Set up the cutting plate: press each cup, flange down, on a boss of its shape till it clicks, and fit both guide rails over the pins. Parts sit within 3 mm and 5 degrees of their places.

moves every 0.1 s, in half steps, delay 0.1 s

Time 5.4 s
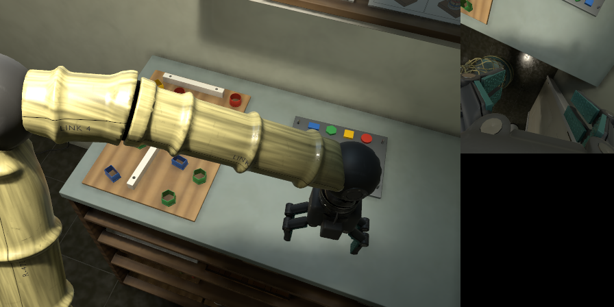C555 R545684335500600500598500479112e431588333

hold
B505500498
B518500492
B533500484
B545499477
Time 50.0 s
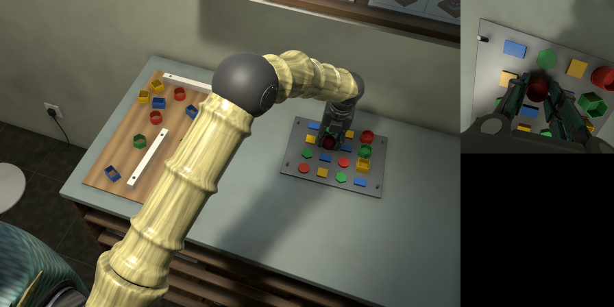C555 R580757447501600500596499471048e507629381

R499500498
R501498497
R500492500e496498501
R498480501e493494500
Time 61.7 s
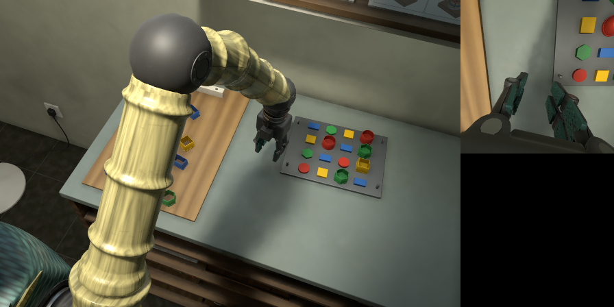C555 R527745431500600500582499442046e472598368

R399496526501516502500e424494516
R401498525501516502500
R399502526499514503500
R399504526498514501500
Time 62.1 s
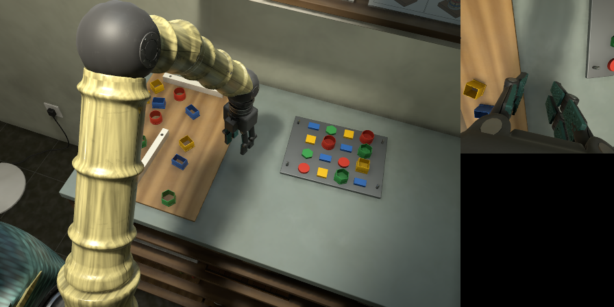C555 R505744437500600500574500433046e455597371

R401506525500516500500
R405508525501516502500
R416512522501512502500e457506508
R430514519501510502500e476504504
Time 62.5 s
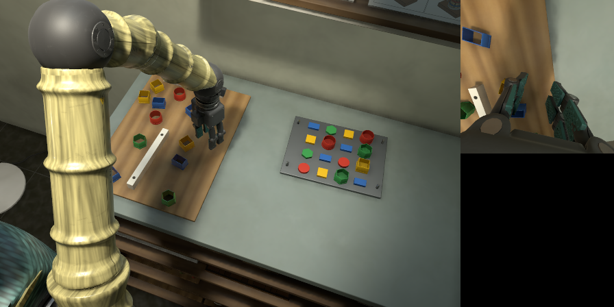C555 R484746443500600500566500425046e440599374

R443514516501510502500e486504505
R452512511500508500500e499502503
R464510508500504500500e505502504
R477508506501502502500
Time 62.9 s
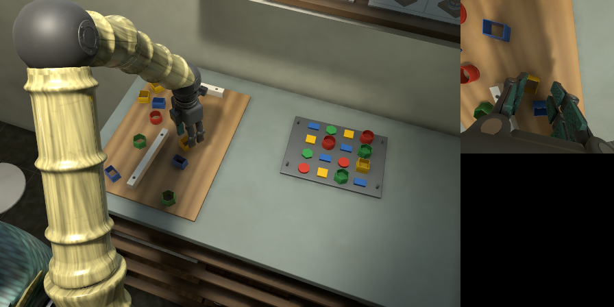C555 R471749446501600500561499421046e438599375

hold
hold
hold
hold
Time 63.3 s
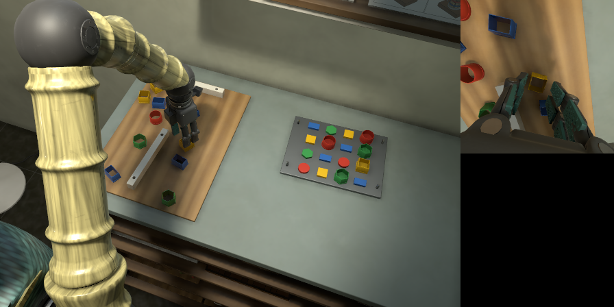C555 R470750446500600500561500421046e438600375

R500512500
R500524500498498501500
R502532499
R503532501
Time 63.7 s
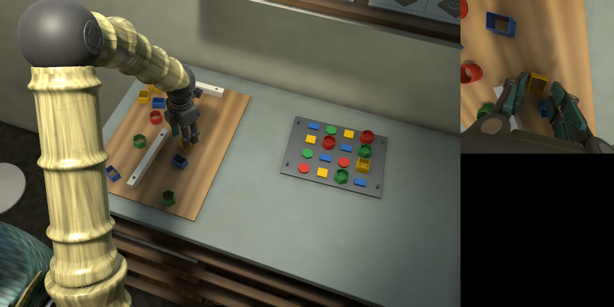C555 R470753446499600500561500421046e440602378

R500524500
R497516499
hold
R500502500
